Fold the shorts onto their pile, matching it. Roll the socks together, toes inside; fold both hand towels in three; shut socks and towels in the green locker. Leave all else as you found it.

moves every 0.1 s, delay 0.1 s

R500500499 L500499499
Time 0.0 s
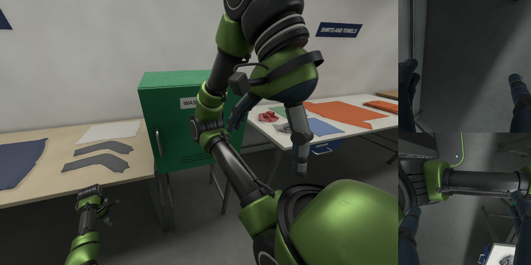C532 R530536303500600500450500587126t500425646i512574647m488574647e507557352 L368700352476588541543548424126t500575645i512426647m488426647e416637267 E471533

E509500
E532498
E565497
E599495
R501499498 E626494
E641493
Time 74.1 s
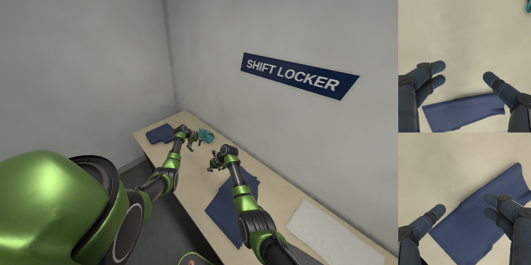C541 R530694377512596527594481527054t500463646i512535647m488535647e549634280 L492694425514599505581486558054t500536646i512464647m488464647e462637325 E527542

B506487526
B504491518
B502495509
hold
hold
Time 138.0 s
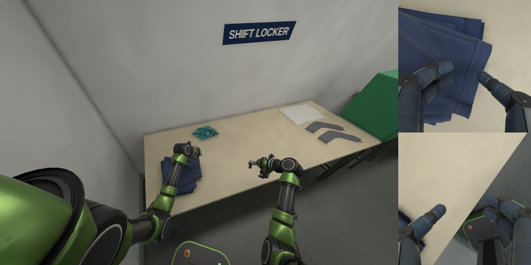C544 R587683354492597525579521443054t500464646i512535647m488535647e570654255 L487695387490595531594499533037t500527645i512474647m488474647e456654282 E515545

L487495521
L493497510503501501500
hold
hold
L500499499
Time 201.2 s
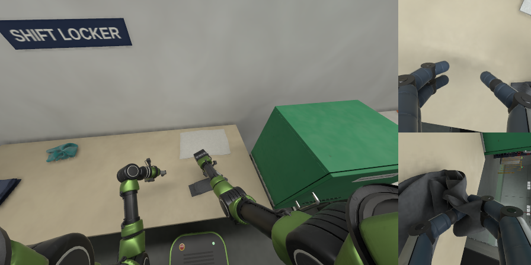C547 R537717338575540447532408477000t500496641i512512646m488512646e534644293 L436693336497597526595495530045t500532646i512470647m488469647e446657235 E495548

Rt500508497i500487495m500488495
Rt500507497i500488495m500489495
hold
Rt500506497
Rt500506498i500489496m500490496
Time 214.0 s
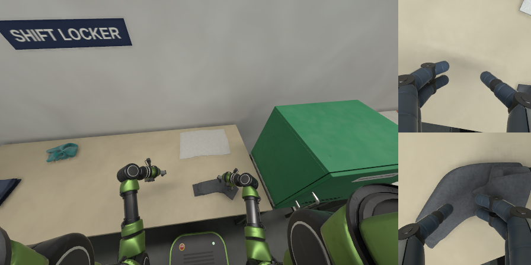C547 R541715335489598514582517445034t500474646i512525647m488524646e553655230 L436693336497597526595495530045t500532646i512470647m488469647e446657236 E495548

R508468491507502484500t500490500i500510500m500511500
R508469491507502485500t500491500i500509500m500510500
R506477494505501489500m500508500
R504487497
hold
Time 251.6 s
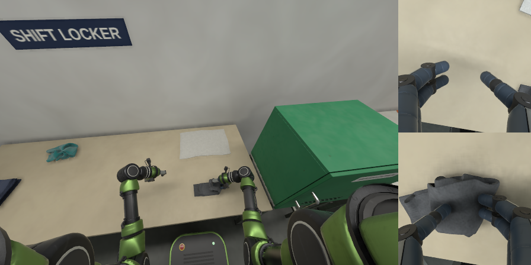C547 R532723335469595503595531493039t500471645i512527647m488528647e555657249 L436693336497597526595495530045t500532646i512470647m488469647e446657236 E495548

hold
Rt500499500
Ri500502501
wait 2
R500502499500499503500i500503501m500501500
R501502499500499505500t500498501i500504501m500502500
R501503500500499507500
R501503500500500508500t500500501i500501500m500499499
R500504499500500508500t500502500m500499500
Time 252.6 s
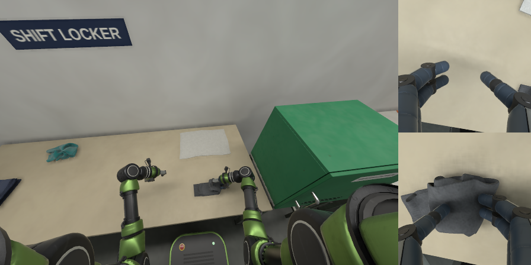C547 R532723335465593503593536494042t500469646i512527646m488529647e555657250 L436693336497597526595495530045t500532646i512470647m488469647e446657236 E495548

R499503499500500508500t500504500i500499501m500497500
R498503499500500507500t500508498i500496500m500495499
R497503499500500507500t500515495i500491499m500490498
R496502499500500507500t500521492i500486497m500485496
R496501499501500507500t500516494
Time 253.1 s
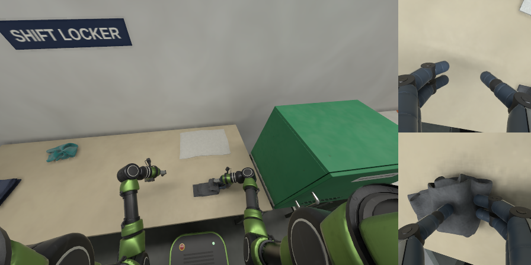C547 R531724335455589503589545494021t500481643i512518644m488520645e555657252 L436693336497597526595495530045t500532646i512470647m488469647e446657236 E495548

R497500499501500508500t500508498i500494499m500492499
R498500499501500508500t500502501i500498500m500497500
R499500499501500508500t500499502i500501501m500499501
R499501499501500508500t500495503i500504502m500503502
R498501499501500508500t500492503i500506502m500505502
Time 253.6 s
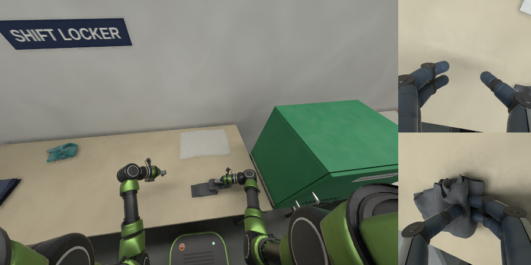C547 R530724335446584504584554494008t500488642i512513644m488514645e556657253 L436692336497597526595495530045t500532646i512470647m488469647e446657236 E495548

R498501500500500508500t500492503i500506502m500505502
Rt500494502i500507502m500505501
R499500499500500503500t500498501i500507502m500504501
Ri500507503m500504501
Rt500504500i500501502m500499501
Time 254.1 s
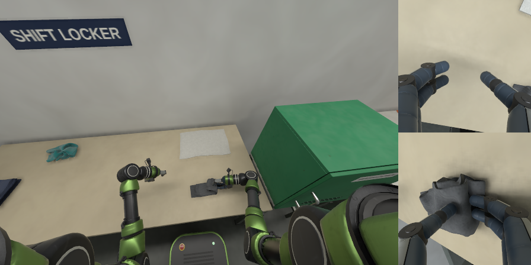C547 R529724336439579504579561494020t500479646i512516645m488518646e557657255 L436693336497597526595495530045t500532646i512470647m488469647e446657236 E495548

Rt500509497i500497500m500495499
Rt500519492i500488496m500486495
Rt500522489i500485494m500483493
Rt500513494i500490496m500488496
Rt500517492i500487495m500485495
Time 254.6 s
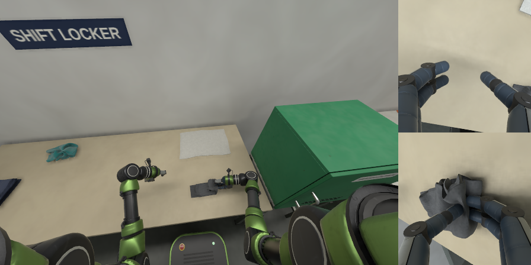C547 R529724335439579504579561494003t500490642i512510644m488511645e557657255 L436692336497597526595495530045t500532646i512470647m488469647e446657236 E495548

R500500499t500518491i500486494m500485494
Rt500519490i500485494m500484493
hold
hold
Rm500484493
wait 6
R499500499
hold
hold
R499498499500500495500
R498496499499500490500
R497494499499500485500
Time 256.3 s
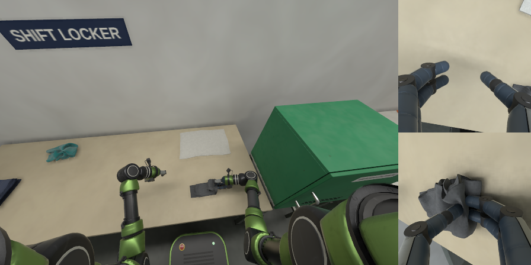C547 R529724335442582504581558494002t500490642i512509644m488510645e556657254 L436693336497597526595495530045t500532646i512470647m488469647e446657236 E495548

R497493499499500484500i500485493
R497493499499500483500
R497493499499500484500
R497493500499500484500t500519490
R497493499499500484500
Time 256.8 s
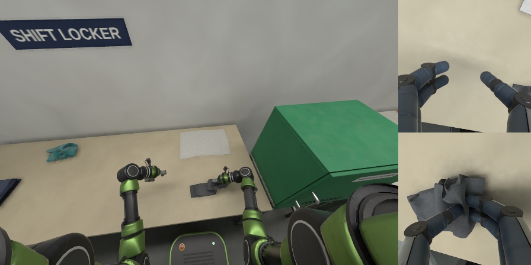C547 R528721335463593502593537494002t500491642i512509644m488511645e555657249 L436693336497597526595495530045t500532646i512470647m488469647e446657236 E495548

R497493500499500483500t500519490m500483492
R497493500499500484500
R497493500499500484500
R496494499499500484500
R496494499499500483500
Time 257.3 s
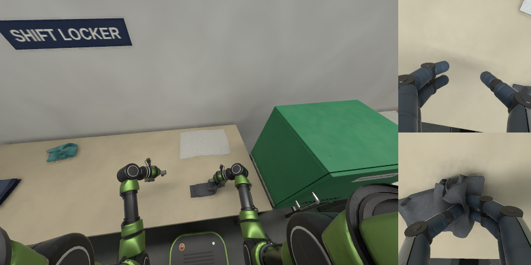C547 R528719335486599501599514493002t500491642i512510645m488511645e555657248 L436693336497597526595495530045t500532646i512470647m488469647e446657236 E495548

R495494499499499483500t500519490
R494494499499498483500
R494494499499498483500
R493494499499498482500i500484492
R493494499499498482500
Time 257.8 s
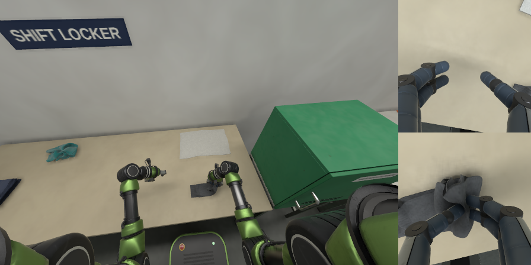C547 R526717335511599499599489495002t500492642i512510645m488511645e555657250 L436693336497597526595495530045t500532646i512470647m488469647e446657236 E495548

R493495498499498482500
R494495499500498483500
R494495499500498483500
R494495498499498483500
R493495499499498482500
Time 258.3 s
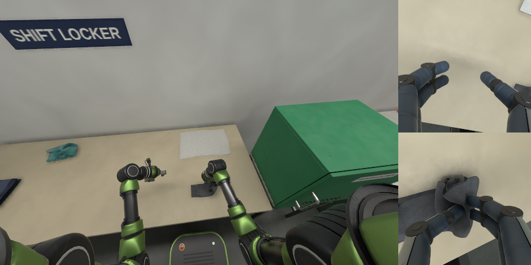C547 R524715335536593499593464498001t500492642i512510645m488511646e553657255 L436693336497597526595495530045t500532646i512470647m488469647e446657236 E495548

R493496498499498482500
R492497498500498482500
R492498498500498483500
R492499498501497482500
R492500498501497482500
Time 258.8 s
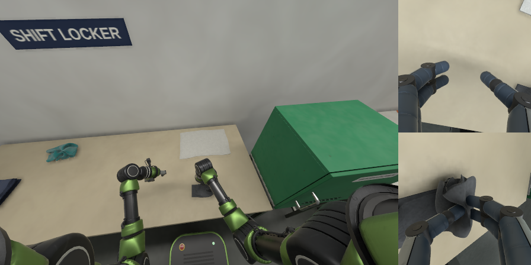C547 R521714334558581501581442501001t500492641i512510645m488512646e548656261 L436693336497597526595495530045t500532646i512470647m488469647e446657236 E495548

R492501497501497482500i500483492
R491501497501497482500
R491501497501497482500m500481491
R491501498501497482500
R492501498501497482500
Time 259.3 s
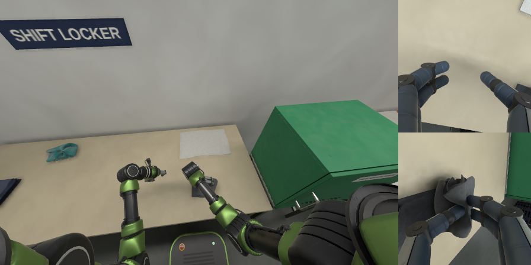C547 R518714334578563505563422503001t500493641i512510645m488512646e541655266 L436693336497597526595495530045t500532646i512470647m488469647e446657236 E495548

R492502498500497483500
R492502497500497483500
R493501497501497483500
R495500498501498488500
hold
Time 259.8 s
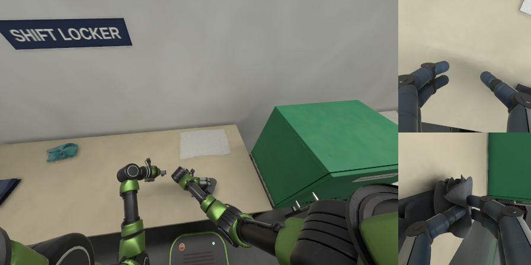C547 R515714333590542509542409505001t500493641i512511645m488512646e532652271 L436693336497597526595495530045t500532646i512470647m488469647e446657236 E495548

hold
hold
hold
hold
R501500499
R502500499
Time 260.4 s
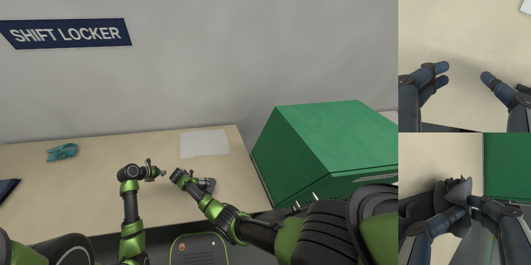C547 R515714333591541509541409504001t500493641i512511645m488512646e532651272 L436693336497597526595495530045t500532646i512470647m488469647e446657236 E495548

hold
hold
R501500499
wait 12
R498501499500499499500 L496499498
R495502498 L491499497
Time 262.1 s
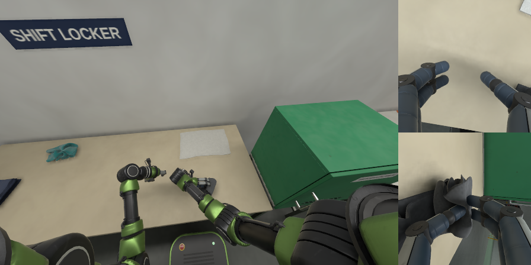C547 R515715333591541509541409505001t500493641i512511645m488512646e532651272 L436693336497597526595495530045t500532646i512470647m488469647e446657236 E495548

R492503498500498499500 L487499497500499500500
R491503498 L486499497
R492503498500498500500 L486499497
R492503498500498500500 L486499497
R492504497500498502500 L487499497
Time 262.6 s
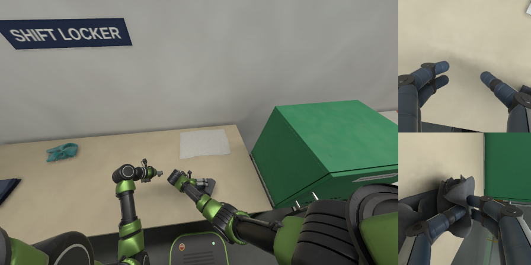C547 R512716333591540511540408506001t500493641i512511645m488512646e529650272 L430692335497597526595495530045t500532646i512470647m488469647e446657237 E495548

R492503497500498503500 L487499497
R492503497500498504500 L486499497
R493502498500498504500 L486499497
R493503498500499505500 L486499497
R493503498499499505500 L486499497
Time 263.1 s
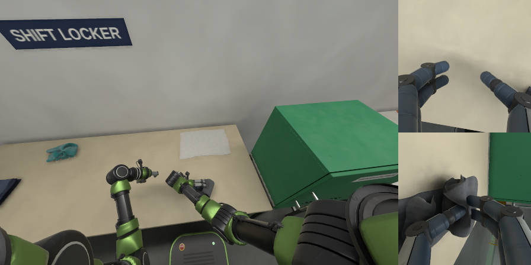C547 R508718332588545514544410507001t500493641i512511645m488512646e529651272 L424692334497597526595495530045t500532646i512470647m488469647e446657238 E495548

R493502497499499505500 L486499497
R493501498499498504500t500516492i500483492m500482491 L487499497
R495501498500499504500t500514493i500485493m500483492 L489499498
R496501498500499504500t500513494m500484493 L490499498
R498500498500500504500t500509497i500489496m500488495 L491499498
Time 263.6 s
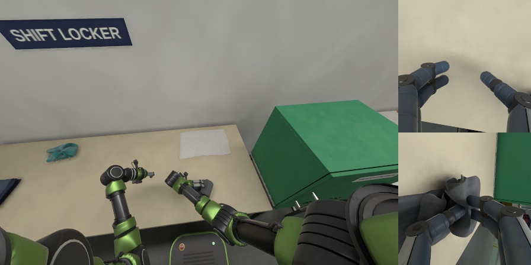C547 R505719331585550515549413509001t500493641i512511645m488512646e530651271 L419692334497597526595495530045t500532646i512470647m488469647e445657240 E495548

R499499499499500504500t500497501i500499499m500498498 L491500498
R499499499499500504500t500490504i500506501m500504501 L492500498
R499499499499500504500t500489504i500507501m500506501 L492499498
Rt500487503i500510501m500509501 L492499498
R499499499500500503500t500494500i500505500m500505500 L492499498
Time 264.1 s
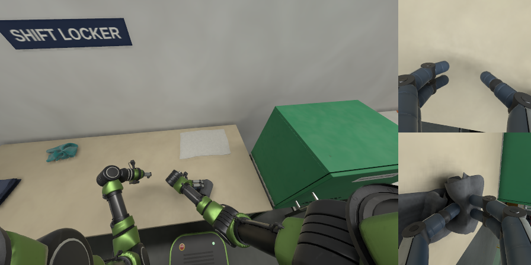C547 R504719331582555514554416510019t500481646i512518647m488517647e531651270 L415692333497597526595495530045t500532646i512470647m488469647e444657241 E495548

R499499498500500504500t500495500i500506500m500506500 L493499498
R498499498499500505500 L494499498
R496497498499500507500t500496500i500504500m500504500 L496499498
R495496499498500509500t500496500i500503500m500504500 L497499499
R493494498498500511500i500503500 L499499499
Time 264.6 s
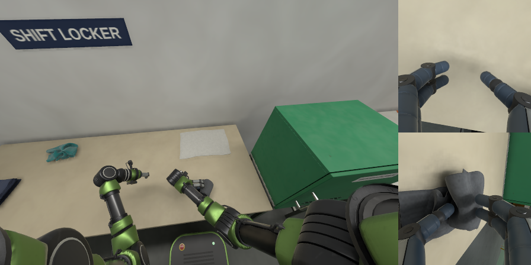C547 R502718331578561514560421511032t500475646i512524646m488524647e533652269 L412692333497597526595495530045t500532646i512470647m488469647e443657242 E495548

R492493498498500511500t500497500i500504500m500504500
R492492498498500511500t500497500
R493491498498500512500t500497500i500504500m500503500
R495489498498500514500t500497500
R496487498498500515500t500497500i500503500m500503500
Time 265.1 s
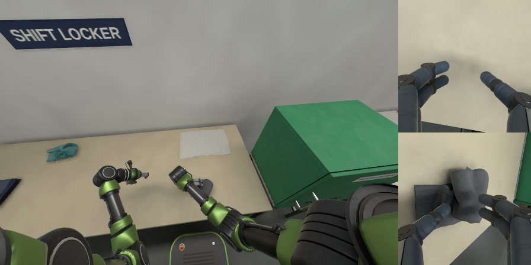C547 R499715330566574511573433513041t500470646i512529647m488529647e537654267 L412692333497597526595495530045t500532646i512470647m488469647e443657242 E495548

R498484499498500516500m500503500
R499483499497500517500t500497500i500503500m500504500
R501483499497500517500
R503484499498500517500t500496500i500504500m500503500
R506485500500500516500
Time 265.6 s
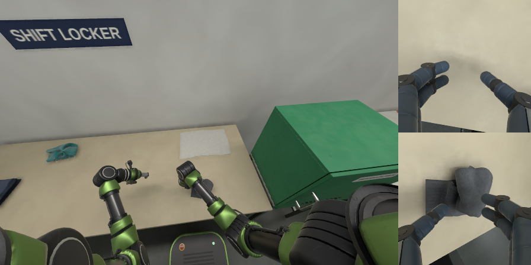C547 R497709330546588508587453515049t500466646i512533647m488533647e543655263 L412692333497597526595495530045t500532646i512470647m488469647e443657242 E495548

R510486500502500515500t500497500i500504500m500504500
R513487501503499515500t500498500m500503500
R515488500504499515500t500497500i500503500m500504500
R515489501505498515500
R515489501505499514500t500496500i500503500m500503500
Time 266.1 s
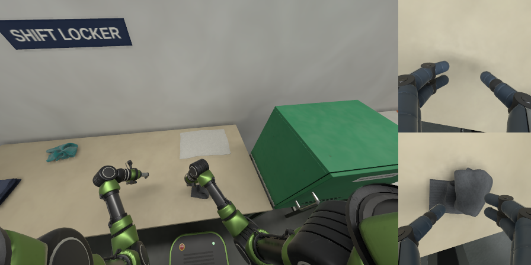C547 R502704331526596512595473515058t500462646i512537647m488537647e551657255 L412692333497597526595495530045t500532646i512470647m488469647e443657242 E495548

R515490501505499514500
R516490501505499514500t500496500i500504500m500503500
R516490501505499515500t500498500m500503500
R516489501505498515500t500497500i500504500m500504500
R516489501505498515500
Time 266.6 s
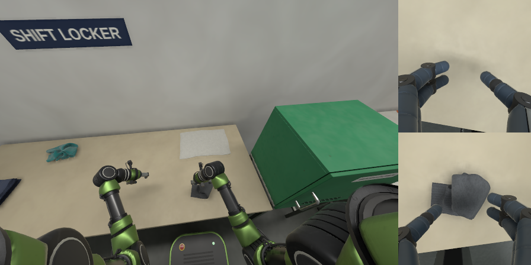C547 R507700332504598519598493516066t500458646i512541647m488541647e557657246 L412692333497597526595495530045t500532646i512470647m488469647e443657242 E495548

R515490501504499514500
R511493500503499510500
hold
hold
hold
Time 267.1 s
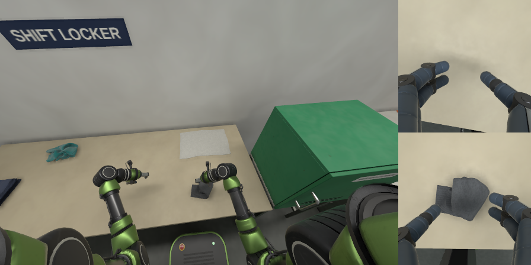C547 R511697332491597523598505517069t500456646i512543647m488543647e558657241 L412692333497597526595495530045t500532646i512470647m488469647e443657242 E495548

hold
R503508499497504504500t500502500i500498500m500498500
R505515498493508508500t500508499i500494500m500494500
R507521498490511511500t500505500i500495500m500495500
R507522499490511513500t500505500i500495500m500495500
R507522499490511513500t500501500i500499500m500499500
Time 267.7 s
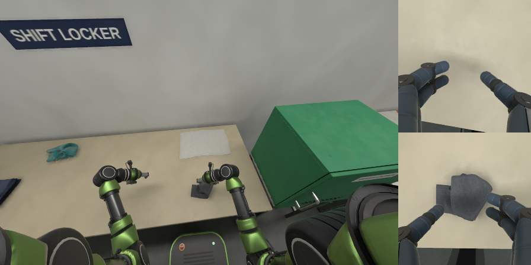C547 R512703332483597515598516506058t500462645i512538647m488538647e557657240 L412692333497597526595495530045t500532646i512470647m488469647e443657242 E495548

R507522499490511513500t500508499i500495499m500494499
R507522498489512513500t500503500i500497500m500497500
R506521498490511512500t500504500i500495500m500495500
R504519498493508508500t500504500
R503517498t500514497i500490498m500490498
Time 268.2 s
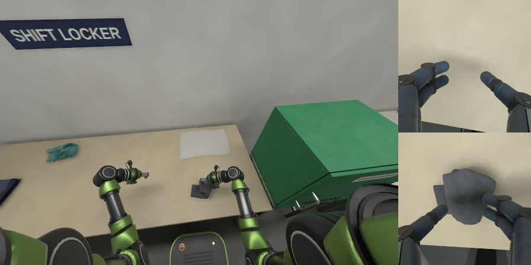C547 R514712331467594505594533488047t500468645i512533646m488532647e556657241 L412692333497597526595495530045t500532646i512470647m488469647e443657242 E495548

R502515499t500502500i500498500m500498500
R501513499t500496501
R500513499m500503501
R500512499
R500513499
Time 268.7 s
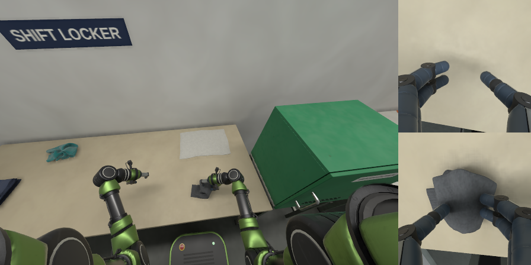C547 R515718331467594504593533486044t500469645i512530646m488530647e556657242 L412692333497597526595495530045t500532646i512470647m488469647e443657242 E495548

R501512499m500501500
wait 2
R500501499
Ri500501501
Rm500501500
R500500500500500501500
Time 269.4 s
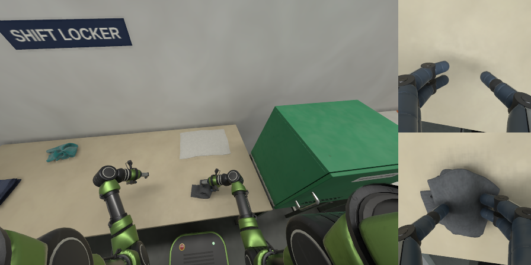C547 R515721331467594505593533487045t500468645i512530647m488531646e556657242 L412692333497597526595495530045t500532646i512470647m488469647e443657242 E495548

Ri500502500
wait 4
R500501499
hold
R500502499m500500501
hold
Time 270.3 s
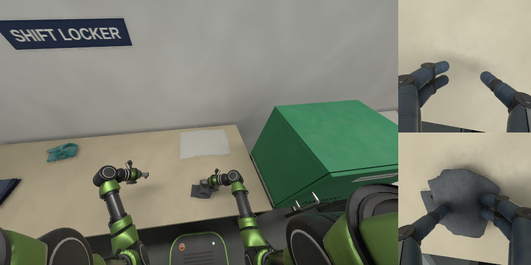C547 R515722331466594504593534486045t500468645i512531646m488531647e556657242 L412692333497597526595495530045t500532646i512470647m488469647e443657242 E495548

hold
R500501499
Ri500502501
R499502499m500501500
hold
hold
R500501499
hold
Rm500501500
R500502499
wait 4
Rt500499500i500503501
R500502499500500504500m500502500
R500503499501500508500t500499500i500504500
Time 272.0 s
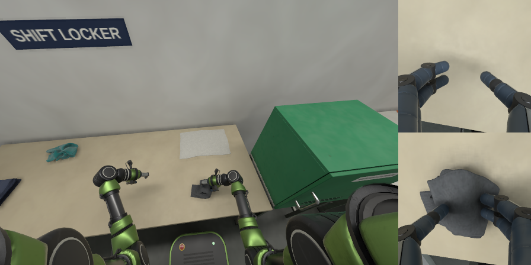C547 R514722332466594505593534487046t500468645i512531647m488531646e556657243 L412692333497597526595495530045t500532646i512470647m488469647e443657242 E495548

R501504499502500511500t500499500m500502500
R501505499502500511500t500501500i500501501
R500505499502500510500t500504499i500498500m500498500
R498505499502500510500t500510498i500494500m500495500
R497505499501500509500t500517495i500490498m500489498
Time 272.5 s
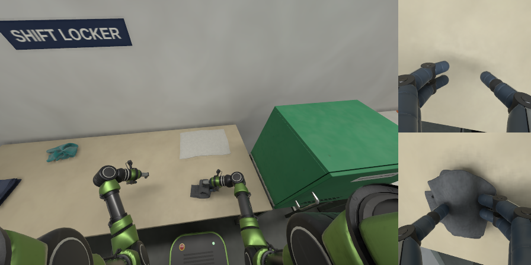C547 R514722332454588507587547488037t500472645i512525645m488526645e555657243 L412692333496597526595495530045t500532646i512470647m488469647e443657243 E495548

R496504500501500509500t500522493i500486497m500485497
R497502500501500508500t500516495i500489498
R497501500502500508500t500506499i500494500m500494500
R498500499501500507500t500500502i500498501m500498501
R498500499501500505500t500499502i500499501m500499501
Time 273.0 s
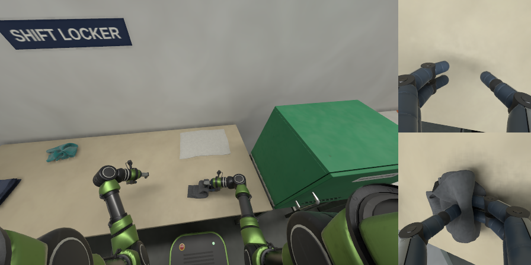C547 R513723332444582508582557488012t500486642i512515644m488516644e555657244 L412692333497597526595495530045t500532646i512470647m488469647e443657242 E495548

R498499499501500504500t500498502i500501501m500501501
R498499499501500503500t500496502i500504502m500503502
R498500500500500504500t500494502i500506502m500504502
R498500500500500503500m500504502
Rt500496501i500506501m500504501
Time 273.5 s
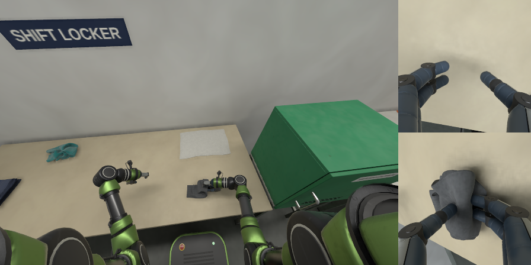C547 R512723332439579508578561489022t500479645i512517646m488518646e555657245 L412692333497597526595495530045t500532646i512470647m488469647e443657242 E495548

Rm500505502
R499501499500500501500t500499500i500506501m500505501
Rt500504500i500500502m500499501
R500501499t500506498i500498500m500497499
Rt500516494i500490497m500489496
Rt500524489i500483493m500482493
